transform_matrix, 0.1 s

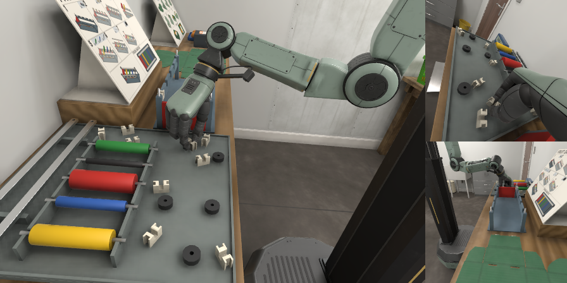R 514 -46 889, 0 0 -100, 64 77 0, 3, tips 19 40 149, 21 71 151, 8 53 90, -13 48 80. Base. Camera 485 516 1268, -4 -83 -55, -100 0 8
matrix: -0.769 0.639 -0.002 0.514 0.639 0.769 0.000 -0.046 0.002 -0.002 -1.000 0.889; gripper: 0.003; thumb: 0.019 0.040 0.149; index: 0.021 0.071 0.151; middle: 0.008 0.053 0.090; ring: -0.013 0.048 0.080
base: 0.000 0.000 0.000

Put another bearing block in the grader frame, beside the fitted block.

matrix: -0.769 0.639 -0.003 0.514 0.639 0.769 -0.001 -0.046 0.002 -0.003 -1.000 0.889; gripper: 0.000; thumb: 0.020 0.048 0.147; index: 0.022 0.063 0.148; middle: 0.008 0.053 0.086; ring: -0.013 0.048 0.077
